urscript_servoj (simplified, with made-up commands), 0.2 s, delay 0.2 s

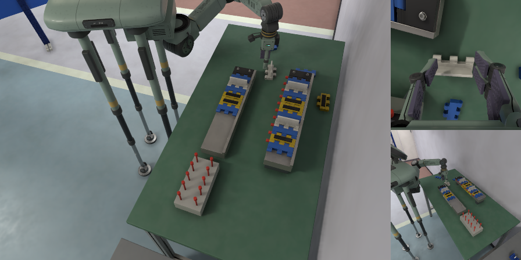R joints -53 103 72 117 70 99 117, 624 -60 73, 0 -1 -100, 9 100 -1, 60. Torso joints 589. Base. Camera 418 -1124 1035, -9 58 -81, 100 3 -9
servoj([-0.9211, 1.7958, 1.2567, 2.0505, 1.2178, 1.7306, 2.0354])
rq_move(128)
set_torso([0.589])
set_base([0.000, 0.000, 0.0000])

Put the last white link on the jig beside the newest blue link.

servoj([-0.9517, 1.8207, 1.2883, 2.0349, 1.2223, 1.6991, 2.1528])
set_torso([0.587])
set_base([0.000, 0.000, -0.0001])
